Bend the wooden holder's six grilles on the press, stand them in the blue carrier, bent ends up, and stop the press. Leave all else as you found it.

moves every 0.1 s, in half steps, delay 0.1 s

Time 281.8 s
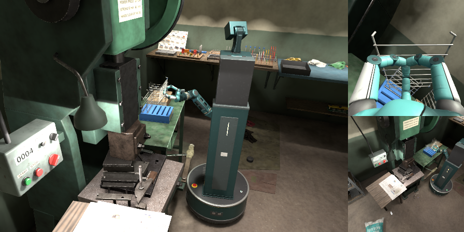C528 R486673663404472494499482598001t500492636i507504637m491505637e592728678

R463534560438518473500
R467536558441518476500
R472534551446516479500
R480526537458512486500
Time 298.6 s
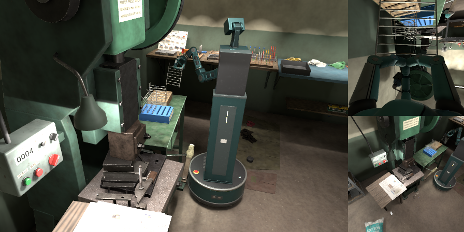C528 R511667788446536424560454435000t500493636i507504636m492505636e575686782

R597490555495528504500
R566494535496520502500
R536498519499510502500
R512500507499504502500
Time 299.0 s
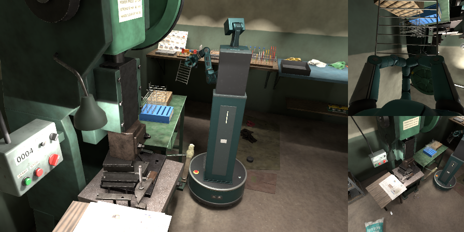C528 R532664800429532437546453425000t500493636i507504636m492505636e592691786

hold
hold
hold
hold
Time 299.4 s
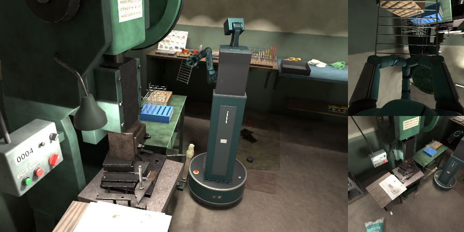C528 R533664801428531438545453424000t500493636i507504636m492505636e593692786

hold
hold
hold
B497500500
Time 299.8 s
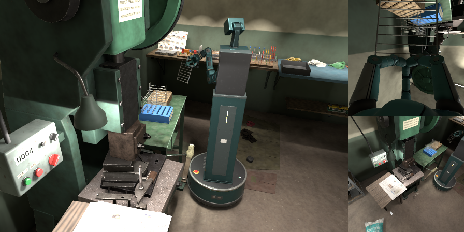C528 R533664801428531438545453424000t500493636i507504636m492505636e593692786

B492500500
B486500500
B481500500
B475500500
